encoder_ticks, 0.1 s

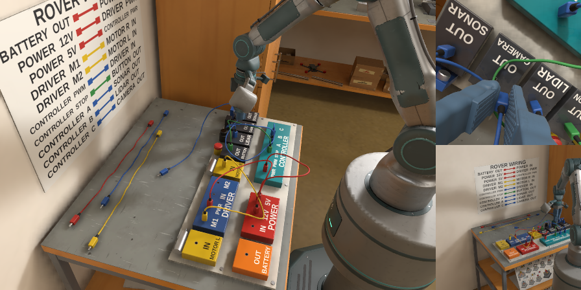R joints 24 31 106 3 44 -44, 514 -206 88, 0 3 -100, -32 95 3, 11. Torso joints 53. Base. Camera 391 710 726, 16 -75 -65, -97 -25 5
2320,2402,3256,2077,2544,1546,11,53,0,0,2048

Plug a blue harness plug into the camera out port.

2320,2418,3262,2079,2521,1542,0,53,0,0,2048
